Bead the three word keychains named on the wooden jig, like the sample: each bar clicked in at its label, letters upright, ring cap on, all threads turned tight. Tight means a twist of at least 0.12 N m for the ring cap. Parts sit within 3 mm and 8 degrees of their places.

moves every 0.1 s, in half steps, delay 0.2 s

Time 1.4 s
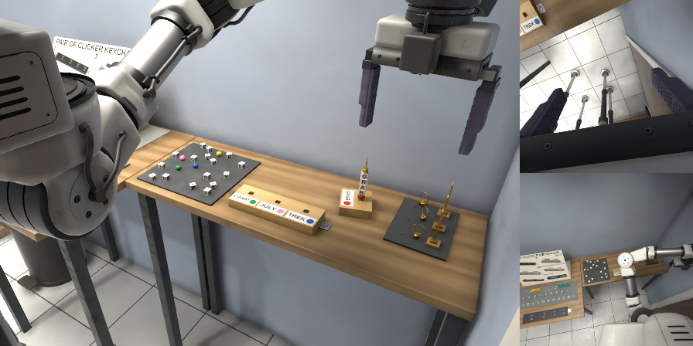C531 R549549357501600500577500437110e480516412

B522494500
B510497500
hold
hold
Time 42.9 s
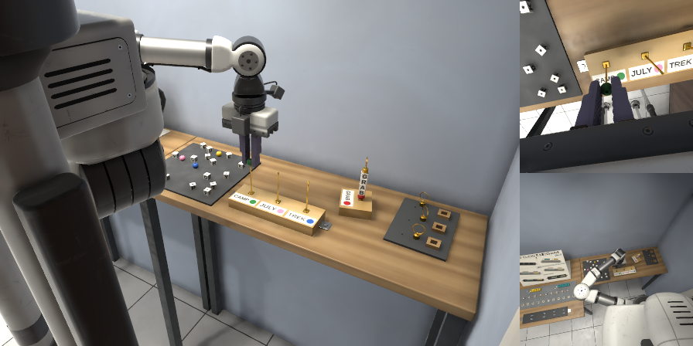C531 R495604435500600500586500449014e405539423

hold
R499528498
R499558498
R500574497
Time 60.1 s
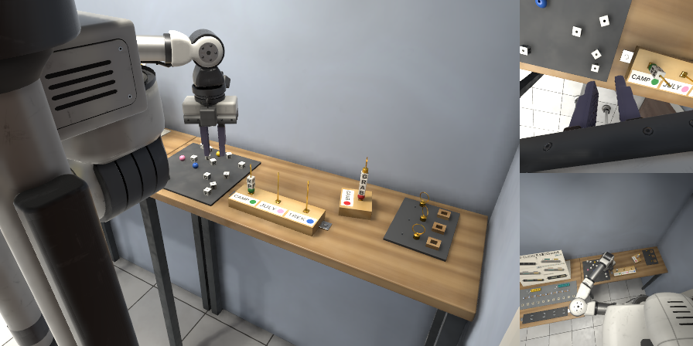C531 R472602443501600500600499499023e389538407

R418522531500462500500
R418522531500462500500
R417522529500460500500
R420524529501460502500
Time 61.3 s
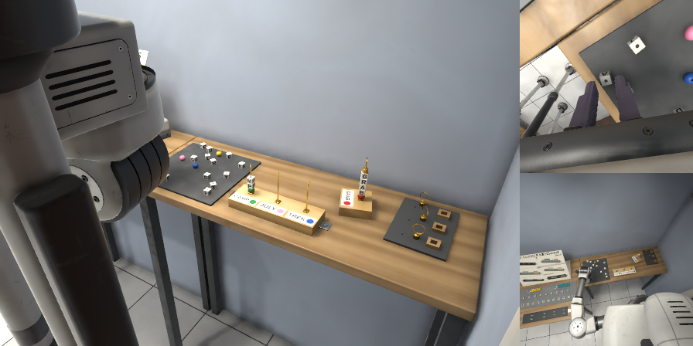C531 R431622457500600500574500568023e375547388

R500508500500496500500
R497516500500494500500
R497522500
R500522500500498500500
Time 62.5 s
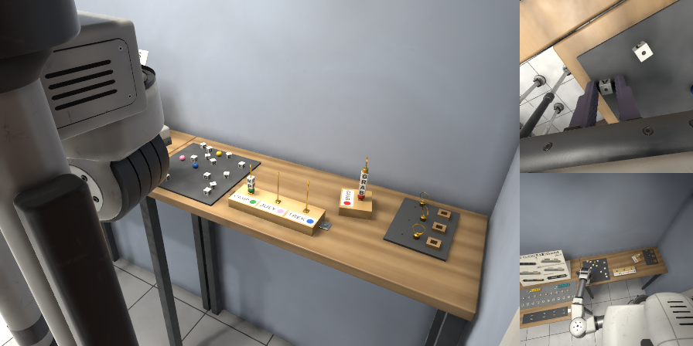C531 R431627458500600500571500570022e375550389

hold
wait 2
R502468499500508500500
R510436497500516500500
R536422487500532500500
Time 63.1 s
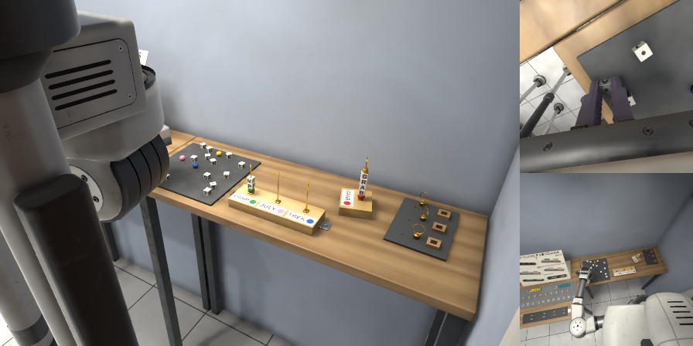C531 R431627458500600500572500570013e375550389

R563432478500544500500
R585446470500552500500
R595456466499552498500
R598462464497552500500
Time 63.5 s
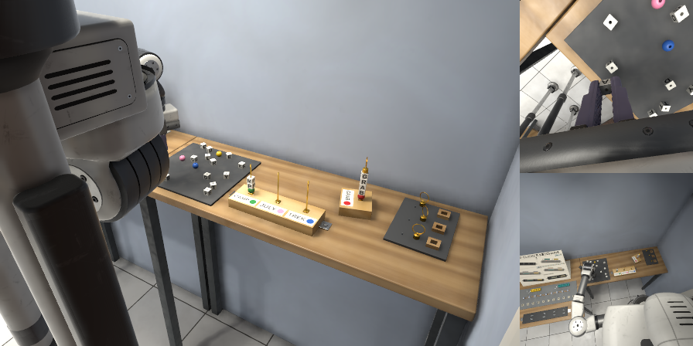C531 R440612454500600501587500550014e376543390

R598464464498552501500
R599464465500552500500
R599464465499552498500
R598464466499552498500
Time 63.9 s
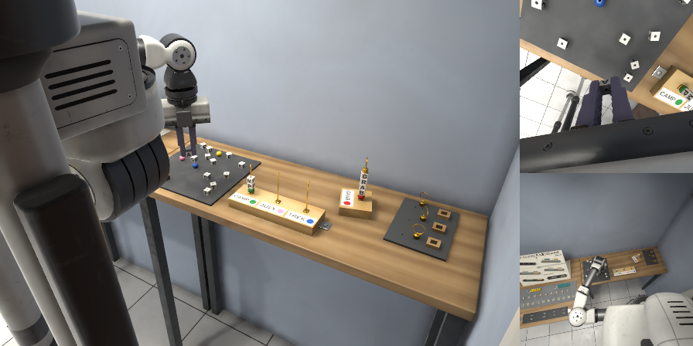C531 R461604447499600500599501514013e382538399

R599464465499552498500
R599466465500552500500
R595476466500552500500
R573510474502544499500
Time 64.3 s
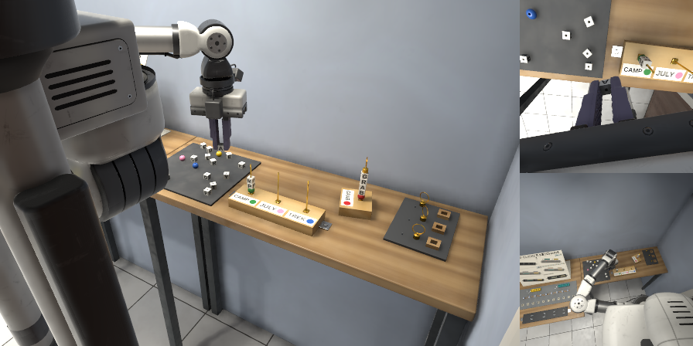C531 R481596440500600500597500477013e393535411

R545544482499534498500
R520548493499518498500
R506532498
R500520500
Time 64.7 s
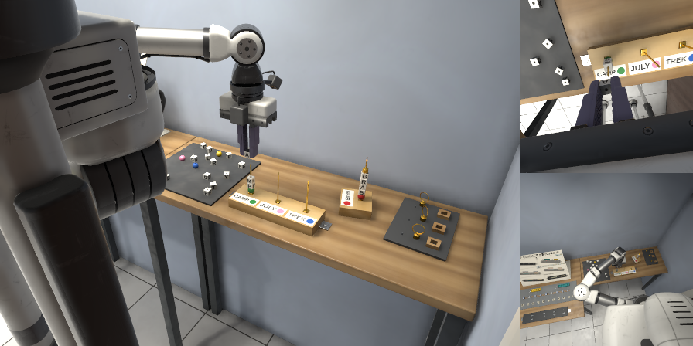C531 R494600435500600499587500450013e405536421

R500518500
R500512500
hold
hold
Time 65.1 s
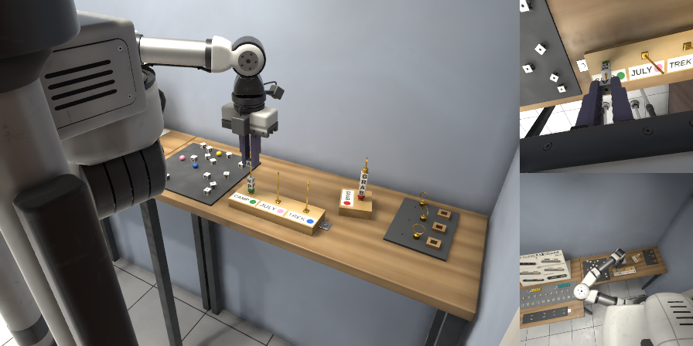C531 R495604435500600500586500450013e405539422

hold
R500520500500502500500
R500538500
R500538500
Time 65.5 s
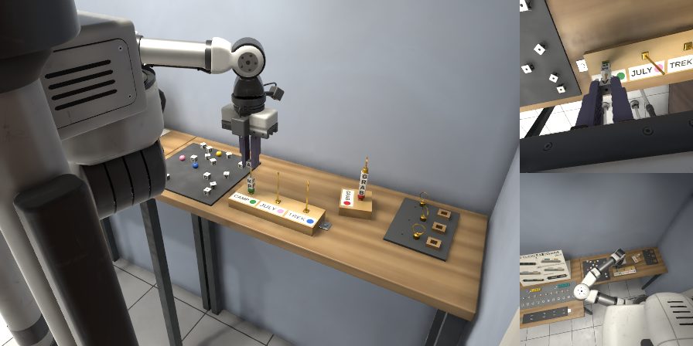C531 R495605435500600500586500450013e405540422

R500526500500500500513
hold
R500504500
hold
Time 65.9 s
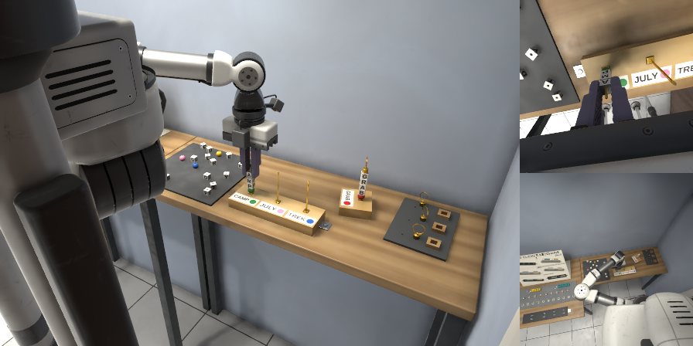C531 R495612435500600500586500449013e405543423

hold
hold
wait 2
R500470503502492499500
R495442510504484499497
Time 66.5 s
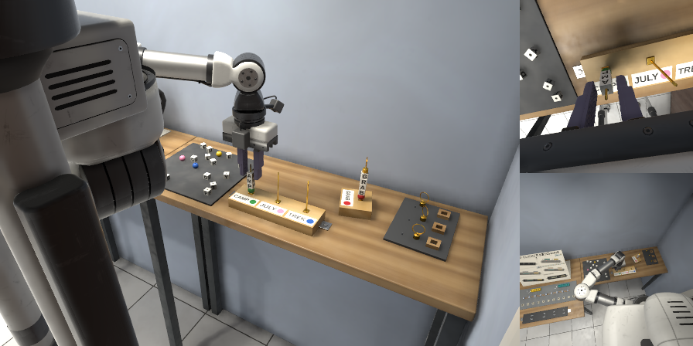C531 R495612435500600500586500449026e405543423

R484434530506476498500
R472452553506468498500
R462480572507464496500
R458502580509462498500
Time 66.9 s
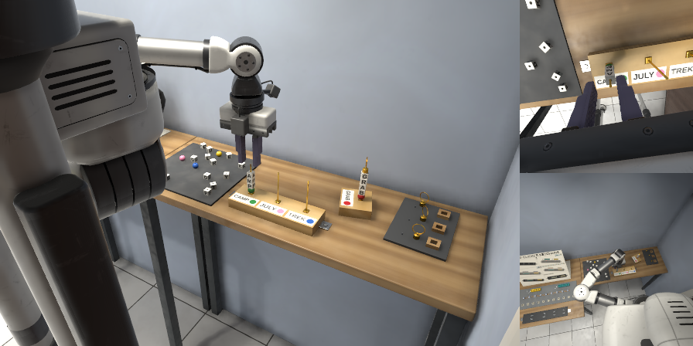C531 R493603437501600503591500457026e404538421

R457516582509462498500
R457520582510462499500
R454520582510464499500
R454520582508464501500
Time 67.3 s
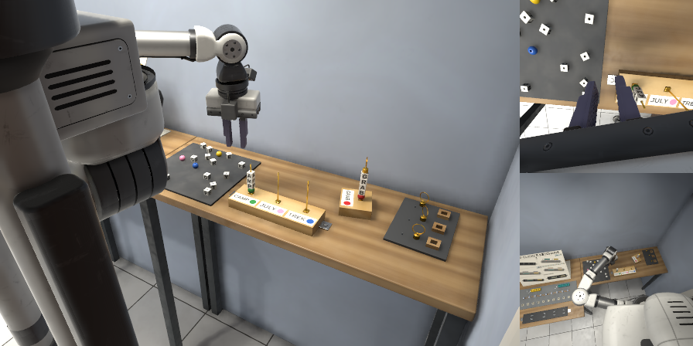C531 R485601453502600508599500483023e399538417

R454520582508462501500
R456522580510462502500
R456520580510464502500
R456520580510464502500
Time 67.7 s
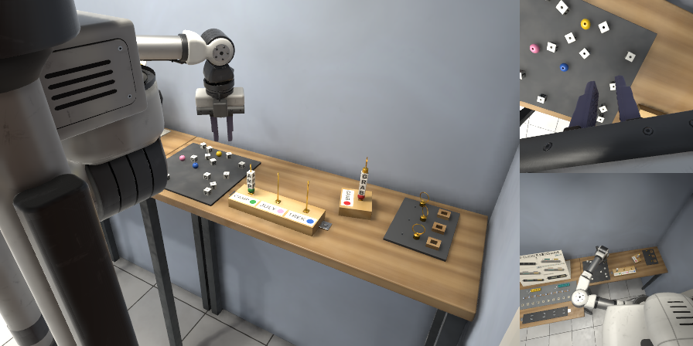C531 R475605470499599514600500510023e398539417

R453520580510462502500
R453522580508462503500
R456530575510464505500
R461540568510464505500
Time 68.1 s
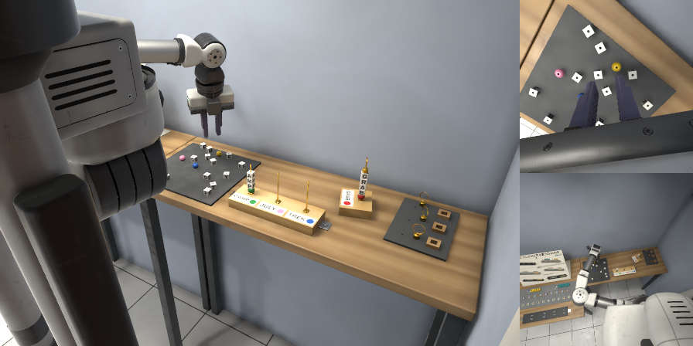C531 R466609487493598519593500536023e400541419

R474550546507470505500
R485552523504478505500
R497536508504488502500
hold
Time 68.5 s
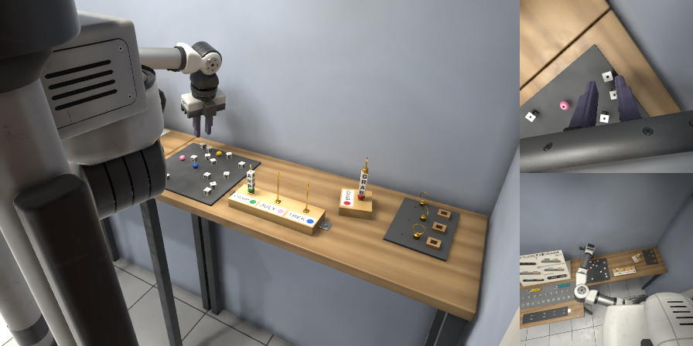C531 R458617500485597521581500558023e405546423

R500500500
hold
hold
R502508499498498501500
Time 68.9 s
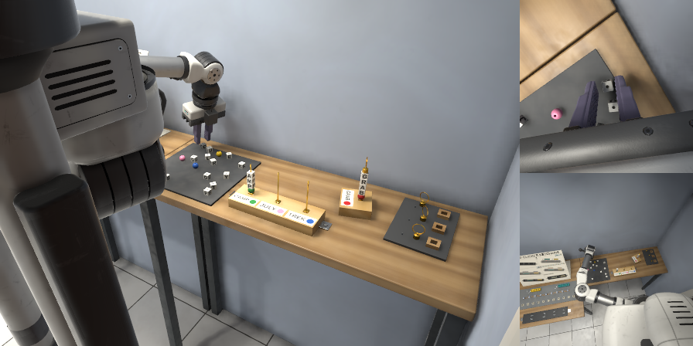C531 R457622501483596522578500562023e406548424

R503516497
R503524497500498500500
R502522499e497522500
R500514500e497518500
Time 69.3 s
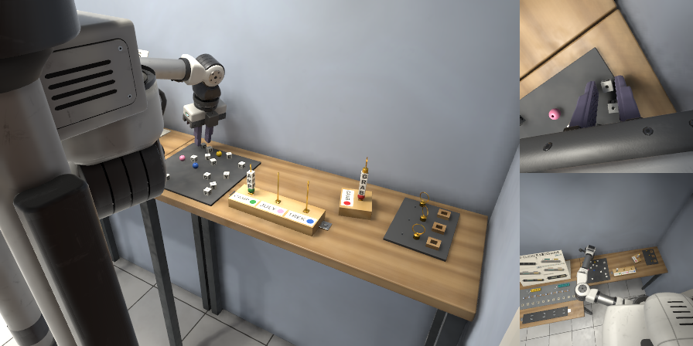C531 R458624501482596521578500563023e407548425

R500506500e501504502
Re499498498
R500502500500500500477
hold
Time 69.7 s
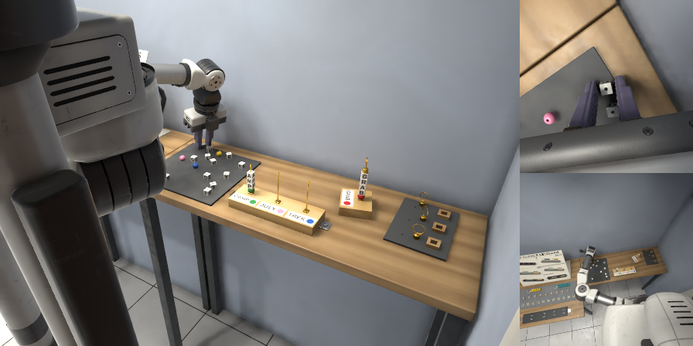C531 R458627501483596521577500563023e406551425

hold
hold
hold
hold
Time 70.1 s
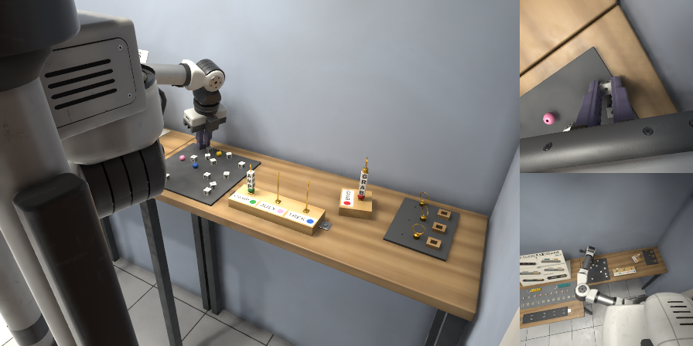C531 R458627501483596522577500563013e406551425

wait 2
R500470497500506500500
R505440493500512500500
R515426474500522500500
R526436454500532500500
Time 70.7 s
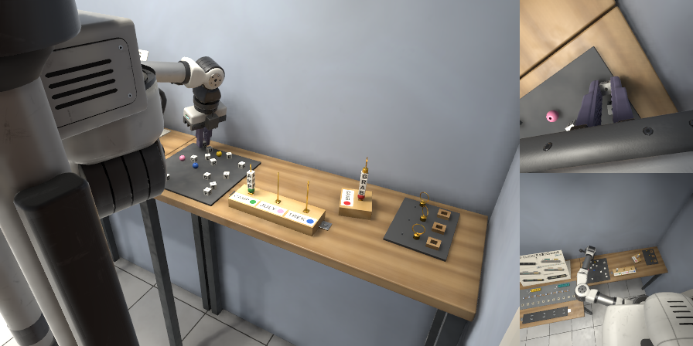C531 R458623501483596522579500561013e406550424

R536450438500538500500
R541464428499538498500
R544470423499536498500
R546472421498536501500
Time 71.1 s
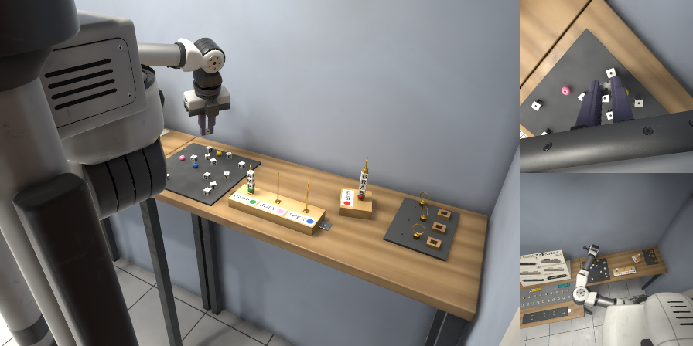C531 R464611491488596526591500542013e401542420

R544472423498538501500
R544472423499538498500
R543472421499538498500
R544472420500538500500
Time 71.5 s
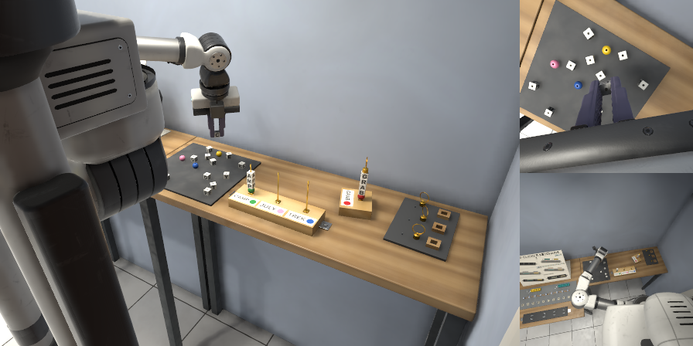C531 R473605474495596528599500516013e397537416

R546472421500538500500e492492491
R546472421499538498500
R544472423497538500500
R543472421498538501500
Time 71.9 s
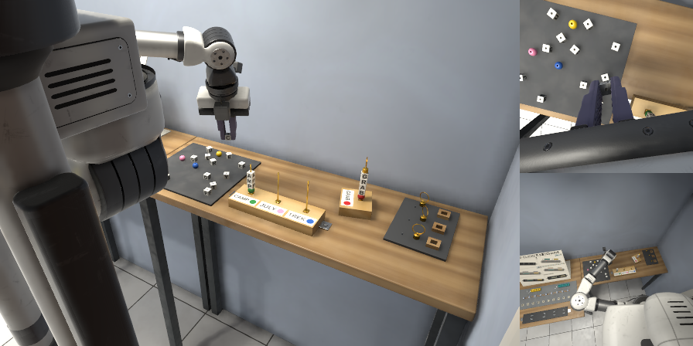C531 R482599458503596528599500489013e395533413

R544478420500538500500
R543490424499536498500
R533518443499532498500
R520544465499526498500
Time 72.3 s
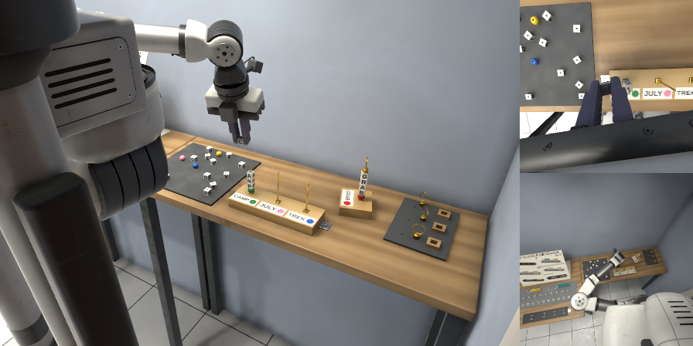C531 R491594441510596526593501463013e396531412

R508548485500514500500
R503532495
R500522500500500500500
R500518500
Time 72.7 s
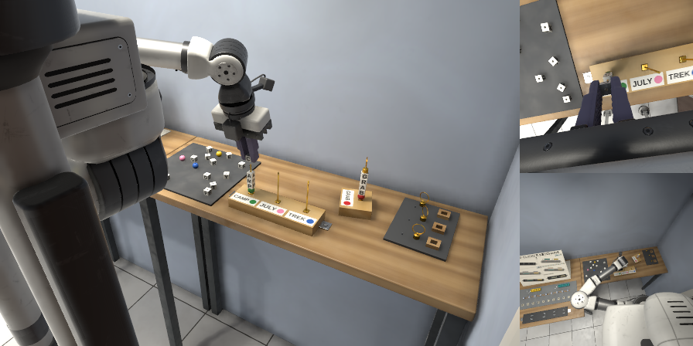C531 R495601435514596524586500449013e397535414

hold
hold
R499504498
hold
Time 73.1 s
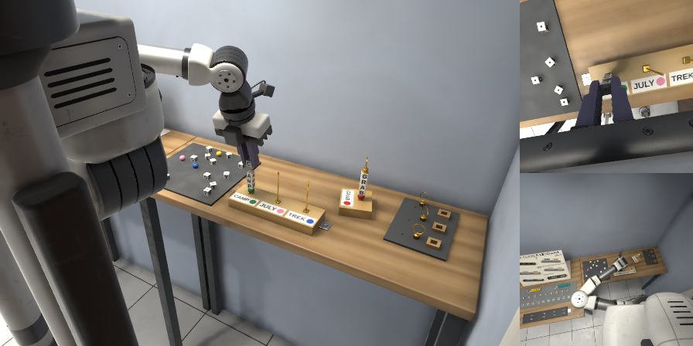C531 R495604435514596524586500449013e397536415

R499502498
R499510498
R499518498
R499520498
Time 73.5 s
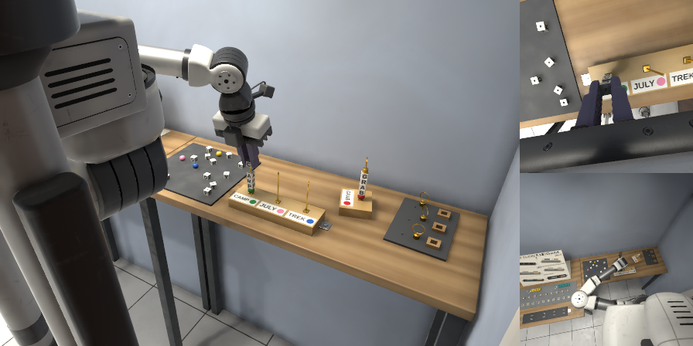C531 R495604435514596524586500449013e397537415

R500514500498500501513
R499508498
hold
hold
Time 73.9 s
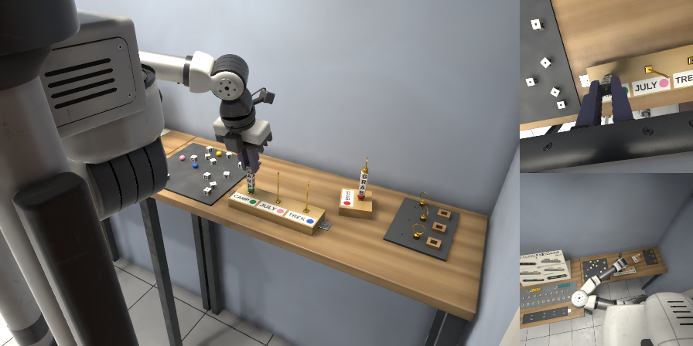C531 R495608435514596524586500449013e397538416

hold
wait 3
R497468505
R488442513497498503500
R462452535493496504500
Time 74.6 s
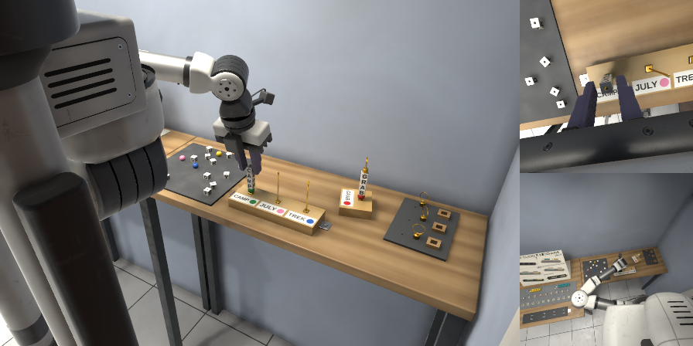C531 R495608435514596524586500449026e397538416

R439484558491496505500
R423510574491494505500
R422522575491494505500
R422526575490494506500
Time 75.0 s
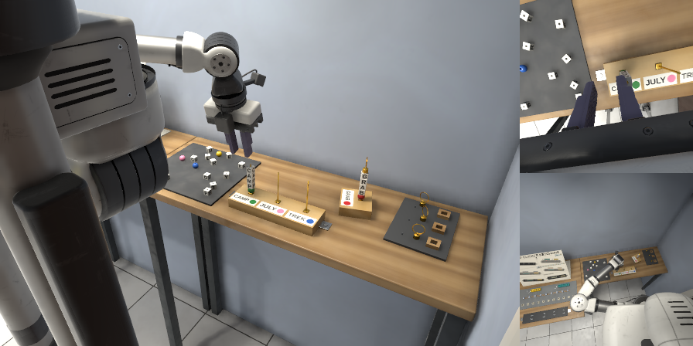C531 R488600442511597520587500451026e393535411

R422526575490496506500
R422528575491496505500
R420528576491494505500
R422526575491494505500
